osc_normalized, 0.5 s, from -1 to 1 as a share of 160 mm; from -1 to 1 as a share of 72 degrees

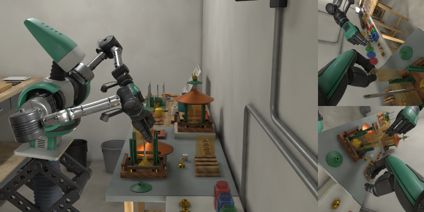R 471 -297 241, 46 6 -88, -14 99 0, 19, tips 15 30 125, 23 64 126, 6 64 125, -10 40 66, -21 40 60. L 417 -64 273, 51 -5 -86, -5 99 -9, 0, tips 15 -39 125, 24 -52 126, 7 -54 125, -10 -42 57, -21 -41 52. Base. Camera 573 -1692 700, -4 97 -23, 100 4 -1

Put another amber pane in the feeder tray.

[0.000, 0.000, 0.000, 0.000, 0.000, 0.000, 0.60, 0.000, 0.000, 0.000, 0.000, 0.000, 0.000, 0.000, 0.000, 0.000, 0.000, 0.000, 0.000, 0.000, 0.000, 0.000, 0.001, 0.000, -0.129, -0.007, 0.007, 0.014, 1.00, 0.000, 0.000, 0.000, 0.000, 0.000, 0.000, 0.000, 0.000, 0.000, 0.000, 0.000, 0.000, 0.000, 0.000, 0.000, 0.000, 0.000, 0.000]
